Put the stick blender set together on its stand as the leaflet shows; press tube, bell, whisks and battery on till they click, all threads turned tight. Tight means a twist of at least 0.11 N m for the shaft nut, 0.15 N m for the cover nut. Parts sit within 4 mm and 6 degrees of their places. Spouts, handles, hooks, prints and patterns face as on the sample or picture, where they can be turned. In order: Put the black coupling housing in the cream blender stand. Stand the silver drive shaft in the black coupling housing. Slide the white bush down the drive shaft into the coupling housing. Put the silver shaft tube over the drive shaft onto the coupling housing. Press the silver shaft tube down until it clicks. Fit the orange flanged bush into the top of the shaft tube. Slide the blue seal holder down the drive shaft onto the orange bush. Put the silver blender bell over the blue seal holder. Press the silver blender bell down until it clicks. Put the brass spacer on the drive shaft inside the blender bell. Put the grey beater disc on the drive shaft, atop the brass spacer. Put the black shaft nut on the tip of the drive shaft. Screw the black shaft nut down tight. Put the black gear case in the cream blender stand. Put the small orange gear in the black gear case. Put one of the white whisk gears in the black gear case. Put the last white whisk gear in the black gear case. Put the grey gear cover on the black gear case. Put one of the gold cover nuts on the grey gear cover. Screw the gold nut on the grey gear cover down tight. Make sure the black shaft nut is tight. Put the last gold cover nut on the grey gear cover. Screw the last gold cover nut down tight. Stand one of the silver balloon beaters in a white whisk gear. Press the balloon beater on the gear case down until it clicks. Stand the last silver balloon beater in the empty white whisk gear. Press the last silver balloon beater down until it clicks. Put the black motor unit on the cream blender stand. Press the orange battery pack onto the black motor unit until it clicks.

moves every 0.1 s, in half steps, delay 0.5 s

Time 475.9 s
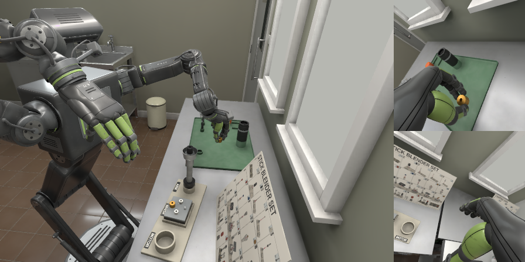C531 R455569352499600500592501460096t515488623i521606624m504606625r487607622l472604602e357524344 L523627449498600501431499428014t515468624i524438625m506439625r490458556l478459551e496561504

L446500410500516500500e476480414
L446512415500516500500e476494417
L445528420499516501500e481516422
L450548428499518501500e486532429
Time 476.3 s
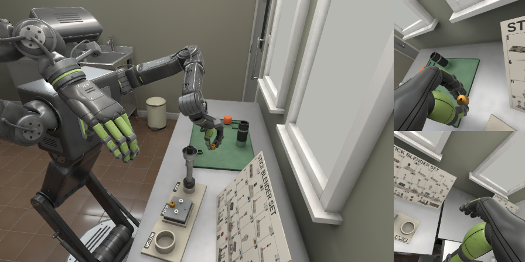C531 R455570352499600500592501460096t515488623i521606624m504606625r487607622l472604602e357524344 L514623428498600501423499436014t515468624i524438625m506439625r490458556l478459551e494556486

L457566438499518499500e488546435
L464582453499518499500e500572452
L472590466499518501500e511598472
L482592482499516501500e513608484
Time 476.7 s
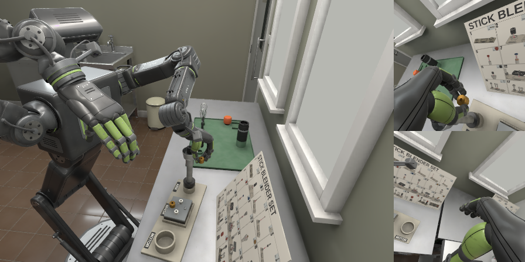C531 R455570352499600500592501460096t515488623i521606624m504606625r487607622l472604602e357524344 L502626409497600502416499446014t515468624i524438625m506439625r490458556l478459551e489555467

L490586490500514500500e510606496
L493566496500512500500e504586501
L496542499499508499500
L496520501
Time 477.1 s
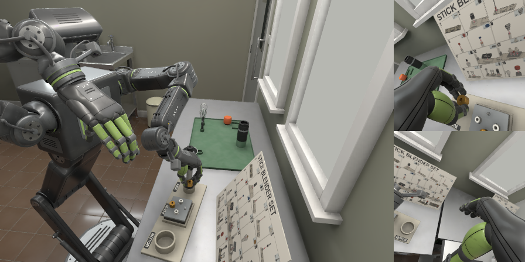C531 R455570352499600500592501460096t515488623i521606624m504606625r487607622l472604602e358524344 L494644397497600502409498458014t515468624i524438625m506439625r490458556l478459551e489570456

L497502503499502499500
hold
hold
hold
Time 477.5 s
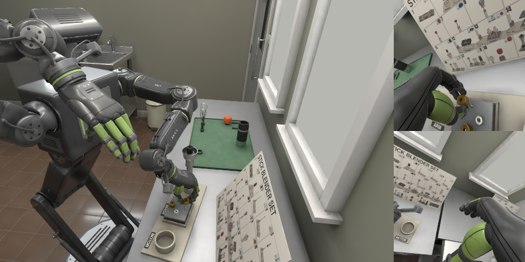C531 R455570352499600500592501460096t515488623i521606624m504606625r487607622l472604602e357525345 L492659395497600503406498466014t515468624i524438625m506439625r490458556l478459551e490588456

hold
L500498503
L500498506
hold
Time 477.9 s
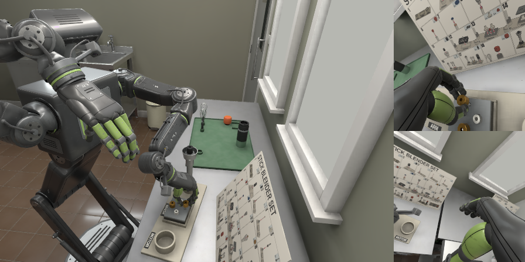C531 R455570352499600500592501460096t515488623i521606624m504606625r487607622l472604602e358525345 L492660395498600502406499467014t515468624i524438625m506439625r490458556l478459551e490588456

hold
hold
L496506501501500499500
L492514503504500499500e493524490
L492516503e496530499
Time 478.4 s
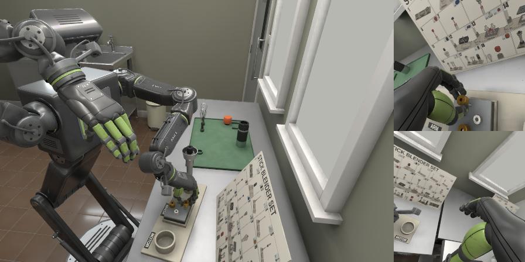C531 R455570352499600500592501460096t515488623i521606624m504606625r487607622l472604602e358525345 L492660396498600502406499467014t515468624i524438625m506439625r490458556l478459551e490588457

L497512503e497526500
L500512503e497524500
L500512503e497522500
hold
hold
